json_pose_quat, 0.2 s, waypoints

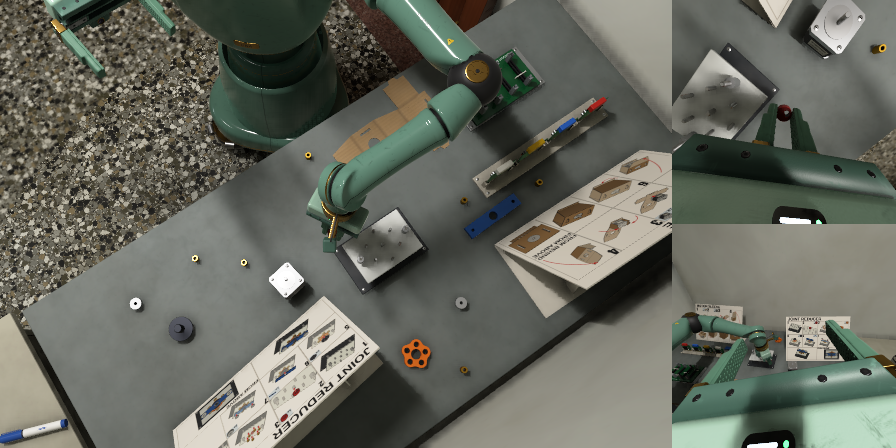R 440 -32 520, 60 79 -14, 79 -57 22, 110. L 566 277 97, 19 -6 -98, -27 -96 1, 20. Base. Camera 806 327 1241, -22 -4 -98, -18 98 0
{"right": {"position": [0.440, -0.032, 0.520], "rotation": [0.223, -0.637, -0.408, -0.615], "gripper": 0.110}, "left": {"position": [0.566, 0.277, 0.097], "rotation": [0.018, 0.985, -0.136, 0.099], "gripper": 0.020}, "base": [0.000, 0.000, 0.000]}

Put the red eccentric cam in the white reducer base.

{"right": {"rotation": [0.222, -0.637, -0.408, -0.615]}, "left": {"position": [0.570, 0.297, 0.101], "rotation": [0.026, 0.971, -0.217, 0.097], "gripper": 0.009}}
